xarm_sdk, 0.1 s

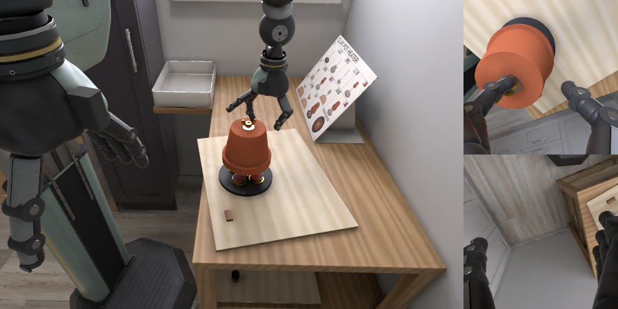R 376 -279 410, 0 0 -100, 0 100 0, 126, tips 0 -75 145, 23 74 147, 0 74 147, -23 74 147. L 489 202 231, -1 0 -100, 96 -27 -1, 55, tips 0 34 145, 23 -102 129, 0 -39 147, -23 -103 129. Base. Camera 587 -430 642, -22 73 -64, 95 30 1
right.set_servo_cartesian([375.5, -278.8, 409.9, 180.0, -0.2, 180.0])
right.set_gripper_position(850)
right.move_thumb(0.0, -75.3, 145.1)
right.move_index(23.0, 73.7, 146.7)
right.move_middle(0.0, 73.7, 146.7)
right.move_ring(-23.0, 73.7, 146.7)
left.set_servo_cartesian([489.3, 201.6, 230.7, -179.5, 0.2, 74.3])
left.set_gripper_position(373)
left.move_thumb(0.0, 34.0, 144.6)
left.move_index(23.0, -102.5, 129.3)
left.move_middle(0.0, -39.0, 147.4)
left.move_ring(-23.0, -102.5, 129.1)
base.move(0.0, 0.0, 0.0)

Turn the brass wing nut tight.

right.set_servo_cartesian([375.3, -279.4, 409.7, 180.0, -0.3, 180.0])
right.move_index(23.0, 73.6, 146.8)
right.move_middle(0.0, 73.6, 146.8)
left.set_servo_cartesian([494.0, 189.4, 230.6, -179.7, 0.1, 83.7])
left.set_gripper_position(338)
left.move_thumb(0.0, 33.6, 144.7)
left.move_index(23.0, -102.5, 129.2)
left.move_middle(0.0, -32.9, 146.3)
left.move_ring(-23.0, -102.1, 129.8)
base.move(0.1, 0.1, 0.0)
